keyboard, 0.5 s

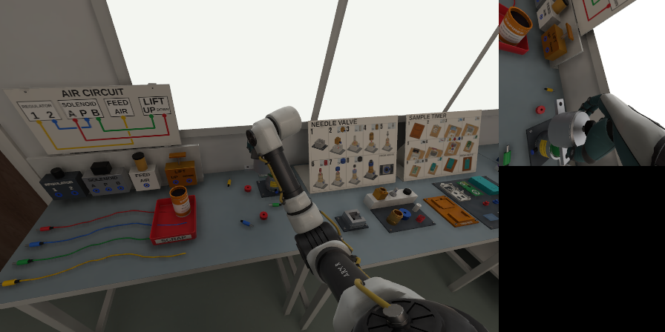R 62 418 593, 28 91 30, -73 0 68, 61, tips 15 7 125, 24 83 125, 6 83 125, -10 41 57, -21 40 52. Base. Head -33 35. Camera 624, 2 62 79, 100 -3 0

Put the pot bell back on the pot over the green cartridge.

> d52 f9 w42 q5 x15
